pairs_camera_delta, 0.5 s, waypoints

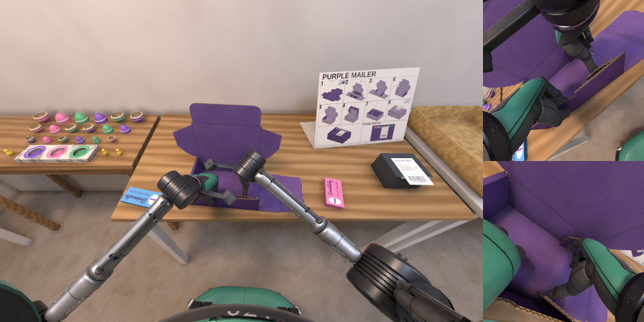R 17 86 618, 0 74 67, 13 -66 74, 67, tips 17 -7 123, 15 105 123, 6 44 74, -10 40 67, -21 39 59. L -94 123 566, 0 70 72, -21 70 -68, 0, tips 16 -37 123, 21 -49 125, 4 -48 124, -13 -46 121, -28 -85 110. Base. Head 3 43. Camera 549, 0 -66 -75

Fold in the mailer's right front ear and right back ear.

R: position x=+41 y=-37 z=-78 rotation rx=+0.8 ry=-4.8 rz=-4.9 grip=-30 thumb thumb_x=-2 thumb_y=+19 thumb_z=+1 index index_x=+0 index_y=-27 index_z=+2 middle middle_x=+0 middle_y=+0 middle_z=+0 ring ring_x=+0 ring_y=+0 ring_z=+0 little little_x=+0 little_y=+0 little_z=+0 | L: position x=+1 y=+3 z=+2 rotation rx=-0.2 ry=-0.1 rz=+0.2 thumb thumb_x=+3 thumb_y=-31 thumb_z=-15 index index_x=-3 index_y=+21 index_z=-11 middle middle_x=+1 middle_y=+6 middle_z=-3 ring ring_x=+2 ring_y=+5 ring_z=-3 little little_x=+0 little_y=+0 little_z=+0 | base forward=+0 left=+0 turn_left=+0.0
